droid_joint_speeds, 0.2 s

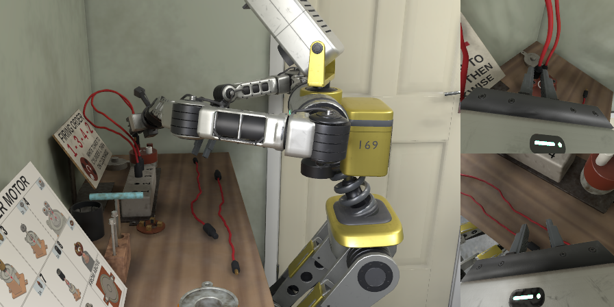R joints 70 90 -74 128 -81 54 -20, 376 -262 894, 33 46 -82, 81 -59 -1, 36. L joints 94 -8 -100 62 -121 27 46, 574 -245 967, 56 -69 -46, -77 -63 0, 15. Torso joints 328. Base. Camera 178 1226 1351, 7 -95 -29, -100 -7 0

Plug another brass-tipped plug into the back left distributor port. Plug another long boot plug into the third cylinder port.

[0.00, 0.00, 0.00, 0.00, 0.00, 0.00, 0.00, 0.67, -0.02, -0.02, -0.01, -0.05, 0.01, -0.03, -0.03, 1.00, 0.000, 0.000, 0.000, 0.00]
